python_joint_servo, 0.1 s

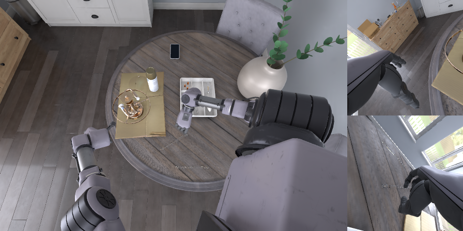R joints -18 31 91 74 -77 -125, 257 -338 84, 24 13 -96, -32 95 5, 13, tips 15 27 108, 23 65 109, 5 44 74, -11 40 66, -27 38 59. L joints 56 -22 2 136 31 -132, 618 -83 171, 0 0 -100, -100 0 0, 96, tips 15 12 123, 26 -105 124, 5 -106 125, -16 -106 122, -40 -102 103. Torso joints 655. Base. Camera 183 -52 983, 15 -34 -93, -91 -41 0
right.servo_j([-0.307, 0.537, 1.587, 1.296, -1.344, -2.175])
right.gripper.move(0.013)
right.move_thumb(0.015, 0.027, 0.108)
right.move_index(0.023, 0.065, 0.109)
right.move_middle(0.005, 0.044, 0.074)
right.move_ring(-0.011, 0.040, 0.066)
right.move_little(-0.027, 0.038, 0.059)
left.servo_j([0.985, -0.392, 0.040, 2.365, 0.541, -2.305])
left.gripper.move(0.096)
left.move_thumb(0.015, 0.012, 0.123)
left.move_index(0.026, -0.105, 0.124)
left.move_middle(0.005, -0.106, 0.125)
left.move_ring(-0.016, -0.106, 0.122)
left.move_little(-0.040, -0.102, 0.103)
torso.move(0.655)
base.move(0.000, 0.000, 0.000)

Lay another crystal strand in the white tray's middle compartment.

right.servo_j([-0.253, 0.469, 1.572, 1.214, -1.482, -2.282])
right.move_middle(0.005, 0.044, 0.073)
left.servo_j([0.986, -0.391, 0.038, 2.366, 0.540, -2.305])
